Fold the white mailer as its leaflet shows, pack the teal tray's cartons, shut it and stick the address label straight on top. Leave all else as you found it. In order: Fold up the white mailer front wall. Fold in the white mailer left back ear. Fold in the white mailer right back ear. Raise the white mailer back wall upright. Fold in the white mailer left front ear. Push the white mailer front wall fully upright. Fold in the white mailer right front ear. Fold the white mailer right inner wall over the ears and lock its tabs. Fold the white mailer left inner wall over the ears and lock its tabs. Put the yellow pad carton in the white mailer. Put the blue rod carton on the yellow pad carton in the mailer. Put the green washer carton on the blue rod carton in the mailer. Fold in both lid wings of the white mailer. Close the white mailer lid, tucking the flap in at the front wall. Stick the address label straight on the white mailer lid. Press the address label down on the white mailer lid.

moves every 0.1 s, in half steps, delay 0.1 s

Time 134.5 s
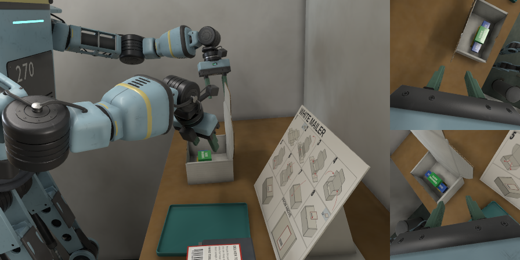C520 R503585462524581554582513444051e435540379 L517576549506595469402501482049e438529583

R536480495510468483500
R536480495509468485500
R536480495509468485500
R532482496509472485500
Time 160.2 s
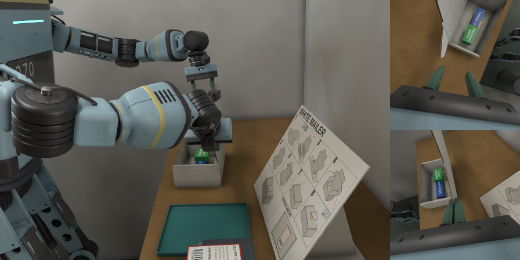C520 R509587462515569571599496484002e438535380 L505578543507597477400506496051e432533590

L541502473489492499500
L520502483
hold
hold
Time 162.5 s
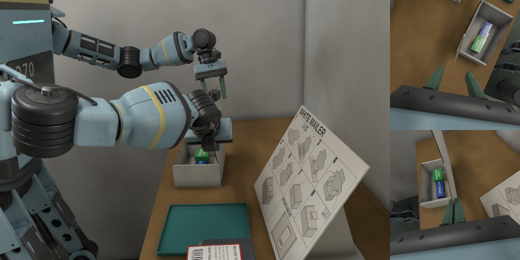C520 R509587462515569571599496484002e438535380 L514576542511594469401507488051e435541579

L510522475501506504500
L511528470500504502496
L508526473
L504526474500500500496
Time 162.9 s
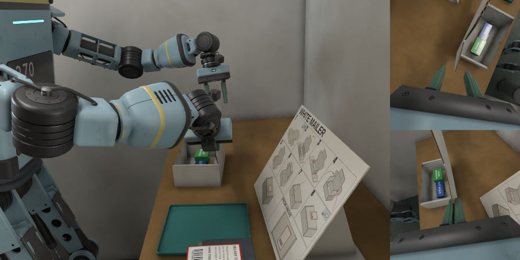C520 R509587462515569571599496484002e438535380 L516580538508595469401506490044e438540574

L502524477
L500514485
L501504496
hold
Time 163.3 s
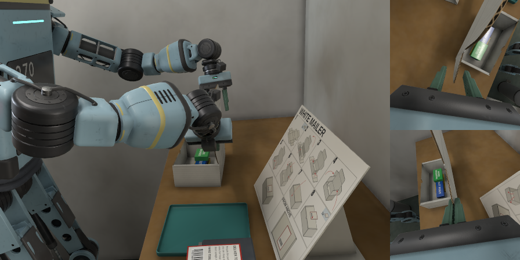C520 R509587462515569571599496484002e438535380 L516585533508595469401505490040e438542571

L500500500500500500494
hold
L500500500500500500494
hold
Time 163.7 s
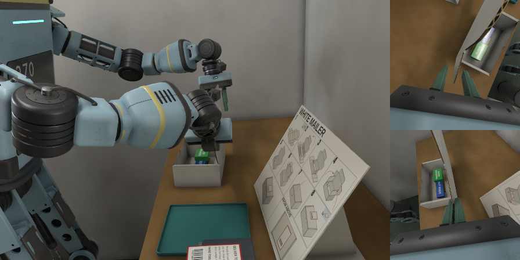C520 R509587462515569571599496484002e438535380 L516585533508595469401505490034e438542571

L500500500500500500494
hold
L500500500500500500496
hold
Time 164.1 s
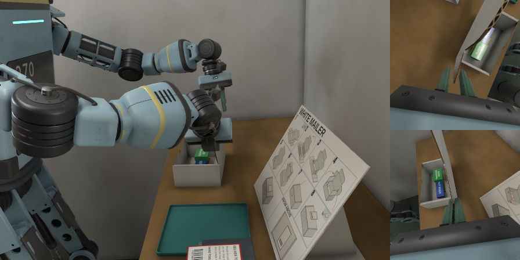C520 R509587462515569571599496484002e438535380 L516585533508595469401505490022e438542571

L500500500500500500494
hold
L500500500500500500496
hold
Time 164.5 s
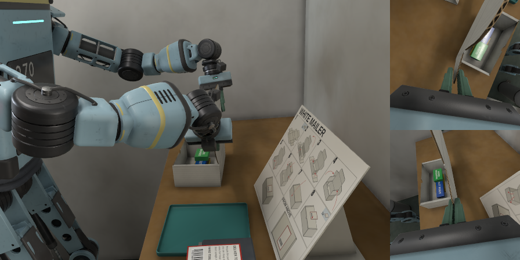C520 R509587462515569571599496484002e438535380 L516585533508595469401505490012e438542571

L500500500500500500497
hold
hold
hold
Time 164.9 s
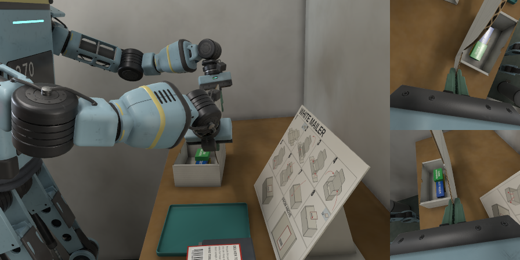C520 R509587462515569571599495484002e438535380 L516585533508595468401505490002e438542571

R495500503500516502500e496488484 L498500500500492500497
R491502506500530502500 L496500499500484500500
R487502507500534500500 L495500497500482500500
R485502508500534502500 L495500497500482500504
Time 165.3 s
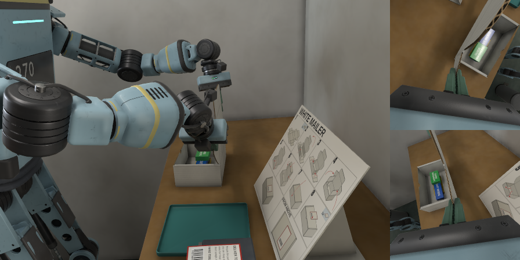C520 R508587462523569569596496472002e437533377 L516585533509595469401504484002e437543572

R485502508500534502500 L495500497500480500500
R485502508500534502500 L495500497500480500500
R485502508500534502500 L493500498500480502500
R488502509500536502500 L491500496500476502500
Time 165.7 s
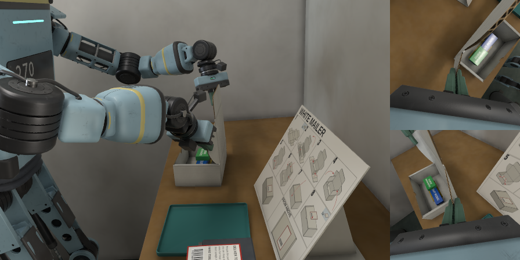C520 R505587464542568560584496445002e436530373 L515585532514594470405504468002e435545573

R490502511500536502500 L491500496500472500500
R493502512500536502500 L490500494500468500500
R493500514500536502500e495536522 L490500492500466500500
R493500514502536500500e497534528 L490500492498466500500
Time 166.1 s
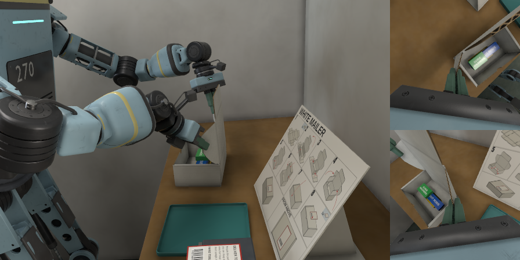C520 R502587466556568547566497425002e433538374 L512585531520594473415503447002e432549574

R493500514502534500500 L490500492498466500500
R495500512502534500500 L491500490500466500500
R495500514500536500500 L491500488500466498500
R497500513500536500500 L491500490498466499500
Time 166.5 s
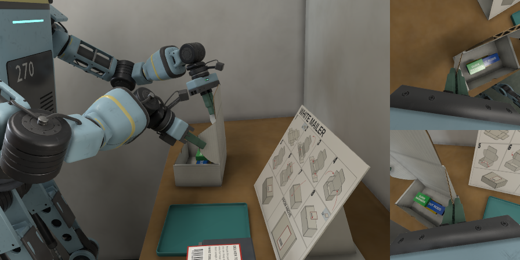C520 R501587469567567531543498410002e432546380 L510585530526594479432502427002e429552574

R498500515502536500500 L493500489498466500500
R498500515502536501500 L495500487498464500500
R498498515502536500500 L493500487498464499500
R498500515502534500500e508516556 L493500487500466498500
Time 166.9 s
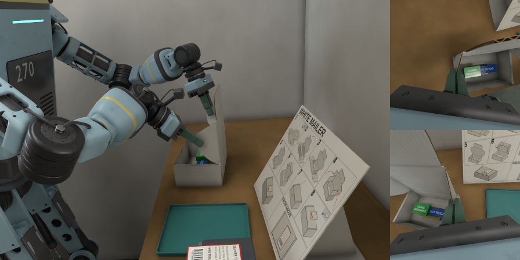C520 R500588472573567512517499401002e432553392 L509585527531594485455501411002e428556572

R498502515501534498500e506512556 L493502489497468497500
R496502516500534494500e500516560 L491504488496466493500
R493504514502532491500e496518559 L491504488495468489500
R491506515501532487500e493518555 L489508490495470487500
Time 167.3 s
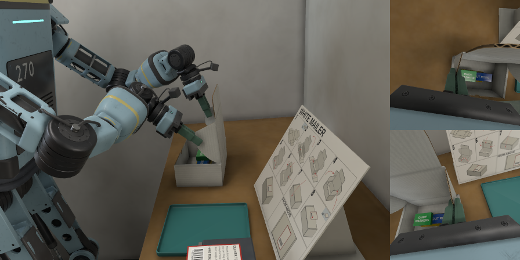C520 R499588475577564493491500400002e433556404 L507585525537593492480500402002e426559568

R491508513500524482500 L486510493495476481500
R486512510500516473500 L481514497495482472500
R483516506498508467500 L479520499494492468500
R484518504496504466500 L480520503496498466500
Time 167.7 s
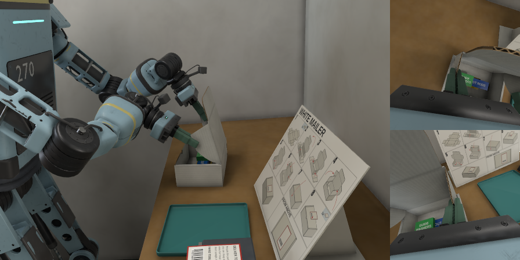C520 R497591477584550479475503403002e431560414 L504588524553585495496497400002e418566568

R486518501494498467500 L481522505498502466500
R485520500492494469500e487512499 L481524505498506466500
R485520498490490469500e490508494 L483526506502510467500
R487518497489488474500e492508492 L485522508505514472500
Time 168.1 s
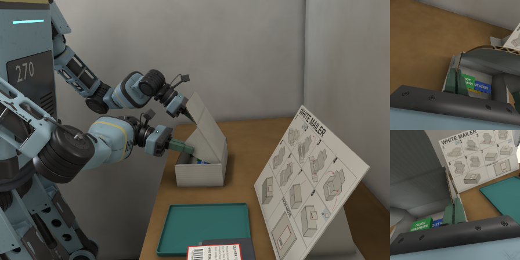C520 R493595478595526480478504402002e427564415 L499592525573568491492496400002e403573575

R493510498492492485500 L491516504504510484500
R498504499
hold
L500504500502500500500
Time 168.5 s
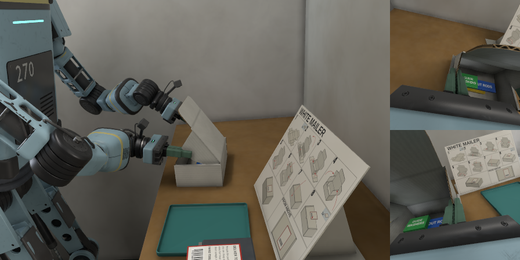C520 R492597477597516484483501401002e426565414 L498594525579560488487498401002e395574579

hold
hold
L500504500500500500512
hold
L500502500
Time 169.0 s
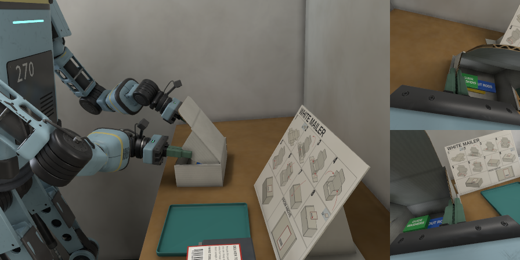C520 R492597477597516483483501401002e426565414 L498594525579560488487498401004e395574579

hold
L498498500502500500509
L486492501
L470486505500500500500e484494520
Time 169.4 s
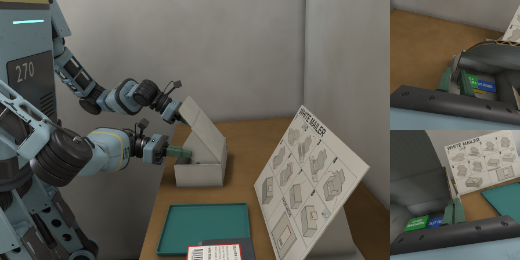C520 R492597477597517483483501401002e426565414 L498594525579560489487499401021e395574579

L455476509
L449468517500500500510
L470470545
L501474572500500500507
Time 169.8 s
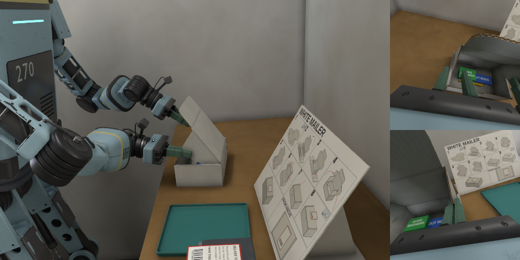C520 R492597477597517483483501401002e426565414 L489589528579560489487499401033e389573585

L519474578502504501500
L524474562505510503500
L526474531510516508500
L527478501513524511504
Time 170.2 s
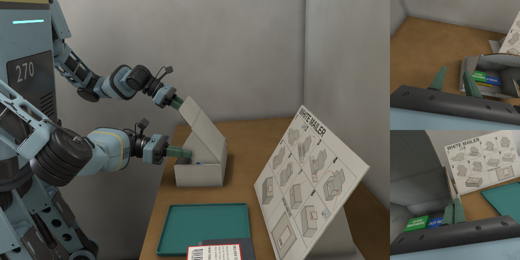C520 R492597477597517483483501401002e426565414 L491583543578561487483501401040e389564597

L528478489516530513500
L527478485517530512500
L527476483517530512500
L529476483518530514505
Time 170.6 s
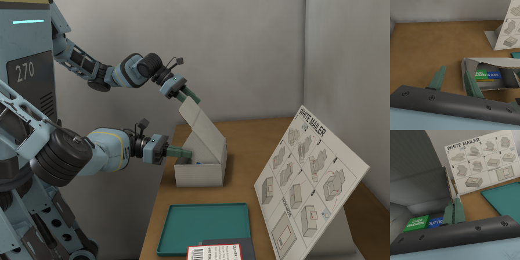C520 R492597477597517483483501401002e426565414 L497579541569569479463510408044e400555600

L527476483518530514500
L525478484517530512500
L525478484517530512500
L522480482516530513503
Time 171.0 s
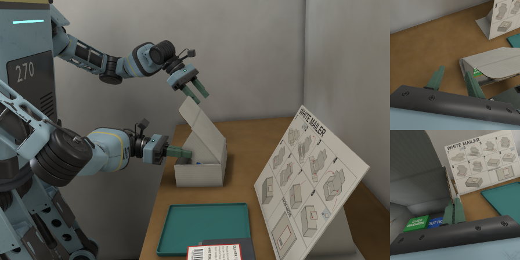C520 R492597477597517483483501401002e426565414 L502574538558578475444516419049e413549598

L517482479516530513500
L511486479518530514500
L506488476517530512500
L503492472517530512500
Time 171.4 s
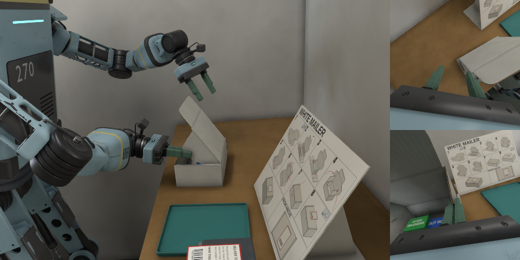C520 R492597477597517483483501401002e426565414 L507570533542587474423519440052e425543592

L497496470517530512500
L494496468517530512500
L492496469517530512500
L492496469517530512500
